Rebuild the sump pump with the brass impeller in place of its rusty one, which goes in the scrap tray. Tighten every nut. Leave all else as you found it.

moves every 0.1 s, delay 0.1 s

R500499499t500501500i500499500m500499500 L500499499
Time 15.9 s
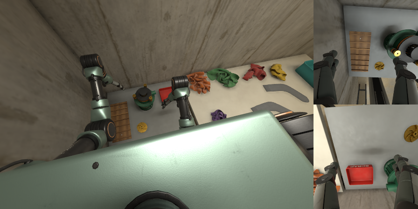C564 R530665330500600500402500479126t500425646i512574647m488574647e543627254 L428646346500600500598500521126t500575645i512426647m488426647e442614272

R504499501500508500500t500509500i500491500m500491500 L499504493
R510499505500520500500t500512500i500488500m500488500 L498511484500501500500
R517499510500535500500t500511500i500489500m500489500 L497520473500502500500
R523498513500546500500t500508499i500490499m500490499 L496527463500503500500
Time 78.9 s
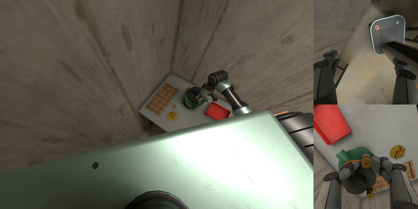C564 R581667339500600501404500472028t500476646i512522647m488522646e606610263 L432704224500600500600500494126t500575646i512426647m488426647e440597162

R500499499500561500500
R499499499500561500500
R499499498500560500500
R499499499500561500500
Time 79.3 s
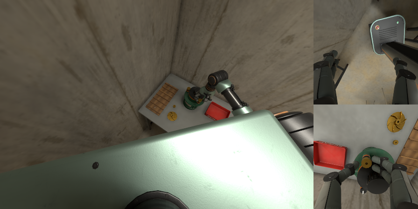C564 R581667338500600500416500554029t500476646i512522647m488522646e606610263 L432704224500600500600500494126t500575646i512426647m488426647e440597162

R499500499500561500500
R498500499500561500500
R499499499500561500500
R499499500500560500500
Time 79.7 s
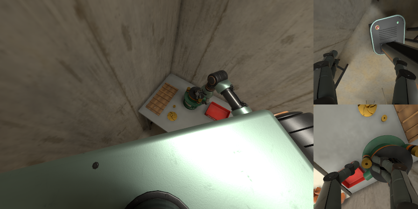C564 R581667338500600500484500599029t500476646i512522647m488522646e606611263 L432704224500600500600500494126t500575646i512426647m488426647e440597162

R499499500500561500500
R499499500500560500500
R499499500500561500500
R499499500500561500500
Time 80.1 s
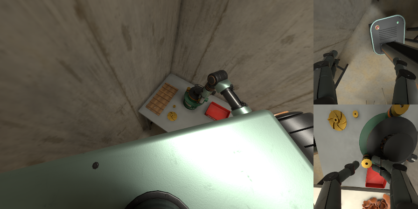C564 R581667338500600500564500577029t500476646i512522647m488522646e606611263 L432704224500600500600500494126t500575646i512426647m488426647e440597162

R499500500500561500500
R499499500500561500500
R499499500500561500500
R500499501500560500500
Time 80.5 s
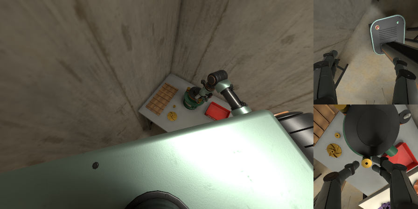C564 R580667339499600500600501503029t500476646i512522647m488522646e606611264 L432704224500600500600500494126t500575646i512426647m488426647e440597162

R500501501500561500500
R500502501500560500500
R499503500500553500500
R500503500500542499500
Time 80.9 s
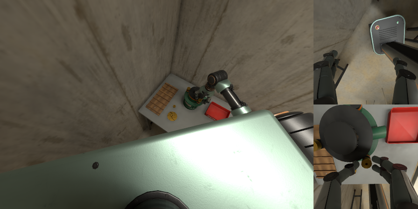C564 R581667339499600500576501435029t500476646i512522647m488522646e605611264 L432704224500600500600500494126t500575646i512426647m488426647e440597162

R500503499500526499500
R500501500500512500500
hold
hold
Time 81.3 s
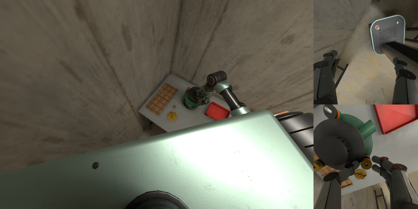C564 R581669339499600500552500414029t500476646i512522647m488522646e605612263 L432704224500600500600500494126t500575646i512426647m488426647e440597162

R500499499500498500500t500503500i500497500m500498500
R499499499500497500500t500505500i500494500m500496500
R499499499500495500500t500505500m500496500
R499499500500491500500t500505500i500494500m500496500
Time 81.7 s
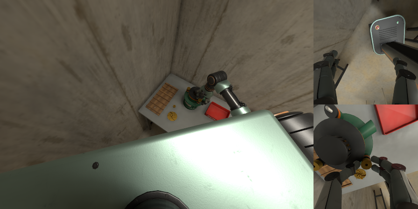C564 R581669339499600500554500416023t500479646i512519647m488520646e605612263 L432704224500600500600500494126t500575646i512426647m488426647e440597162

R499499500500481500500t500505500i500499500m500496501
R499500499500470500500t500500499m500496500
R499500499500456500500t500506497i500493497m500497498
R499499499500446500500t500512495i500488496m500493497
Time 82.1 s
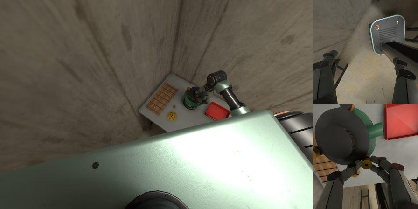C564 R580669339499600500577500437018t500482646i512518647m488516647e605612264 L432704224500600500600500494126t500575646i512426647m488426647e440597162

R499499499500440500500i500488496
R500499499500440500500
R500498499500441500500
R500498499500441500500
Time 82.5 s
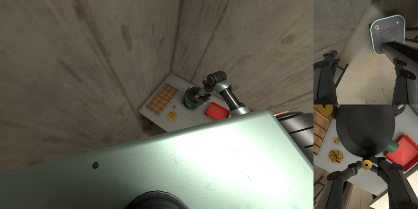C564 R580669339500600499597500525015t500484645i512516647m488516646e604612263 L432704224500600500600500494126t500575646i512426647m488426647e440597162

R500499499500440500500
R500499499500440500500
R500498499500439500500
R500498500500440501500
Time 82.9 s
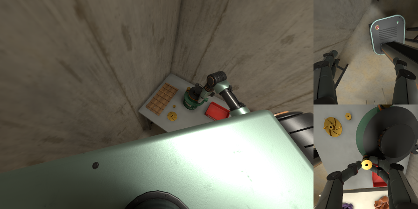C564 R581669338501600500546500589015t500484645i512516647m488516646e604612263 L432704224500600500600500494126t500575646i512426647m488426647e440597162

R500499500500440501500
R500499500500439500500
R500498500500440500500
R499498500500440500500
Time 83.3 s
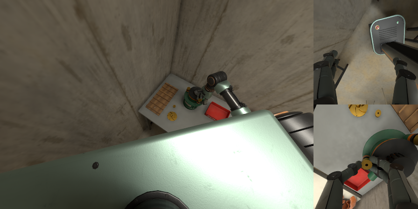C564 R581669338500600500464500593015t500484645i512516647m488516646e605611263 L432704224500600500600500494126t500575646i512426647m488426647e440597162

R499499500500440500500m500493497
R499499500500439500500t500512495i500489496
R499498500500440500500t500514494i500487495m500491496
R499498500500440500500t500516493i500486494m500490496
